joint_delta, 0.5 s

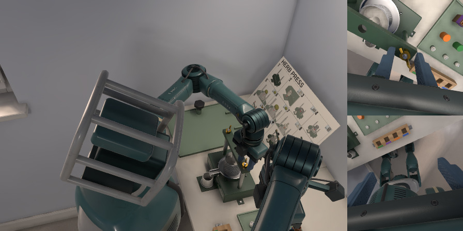R joints 157 31 -112 94 -34 103 -121, 327 -132 511, 0 0 -100, 0 -100 0, 110. L joints 86 56 -78 119 -88 98 -87, 394 219 212, 0 -1 -100, 51 -86 1, 36. Torso joints 410. Base. Camera 121 -436 1151, 3 69 -73, 100 -6 -1

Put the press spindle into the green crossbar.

R500501500503499498501500 L536600526514547536553526 T502 B500500500
